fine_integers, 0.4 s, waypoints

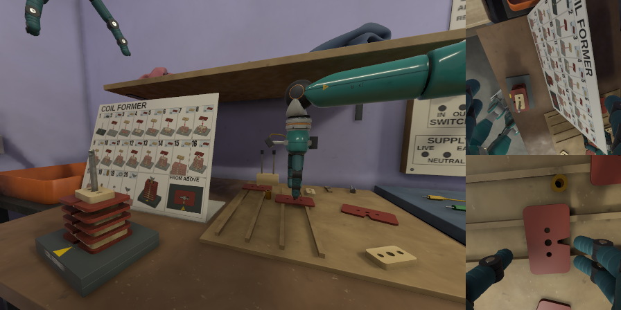R 572 -193 57, -1 2 -100, 92 -40 -1, 64, tips 0 -41 146, 12 40 147, -12 40 147. L 562 291 400, 14 -5 -99, 75 -64 14, 126, tips 0 75 145, 12 -74 147, -12 -74 147. Base. Head -3 6. Camera 183 -6 181, 99 -6 -10, -6 -100 0
57199,-19329,5713,-26124,-17128,-5,6428,0,-4131,14561,1151,3980,14673,-1151,4035,14668,56247,29127,40028,27481,12774,1637,12610,0,7514,14544,1151,-7404,14656,-1152,-7404,14655,0,0,0,-596,983

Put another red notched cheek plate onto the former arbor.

57551,-19627,5491,-25844,-17553,-12,6484,0,-4154,14561,1151,3945,14677,-1151,4038,14672,56286,29158,40003,27482,12776,1632,12610,0,7514,14544,1151,-7404,14656,-1152,-7404,14655,3,-4,-4,-607,1001
